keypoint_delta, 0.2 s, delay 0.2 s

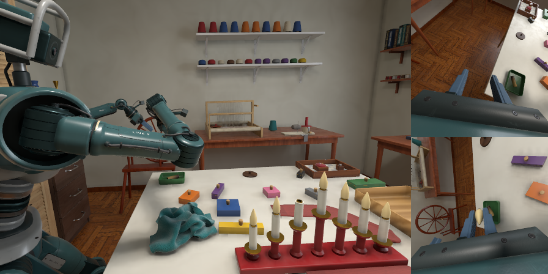R -132 186 941, 26 74 62, 22 58 -78, 17. L -334 194 1253, 67 71 23, 31 2 -95, 50. Base. Camera 1206, -1 20 98, 100 3 0

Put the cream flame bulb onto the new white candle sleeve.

R500500500501503496499497503 L500500500501500500501500500 B500500508
